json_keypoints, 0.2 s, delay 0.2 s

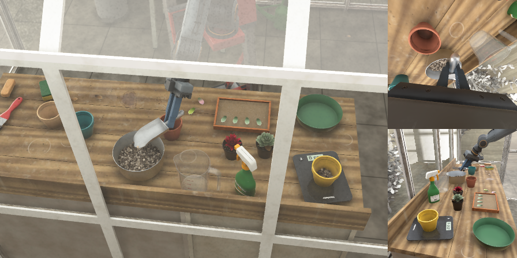R 596 -455 161, 36 -46 -81, 93 12 35, 17. Camera 1729 -769 1522, -60 22 -77, 38 92 -4
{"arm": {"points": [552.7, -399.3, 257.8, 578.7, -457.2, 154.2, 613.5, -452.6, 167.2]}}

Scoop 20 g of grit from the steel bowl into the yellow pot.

{"arm": {"points": [529.9, -383.0, 236.6, 572.1, -454.0, 149.0, 590.2, -447.9, 155.0]}}
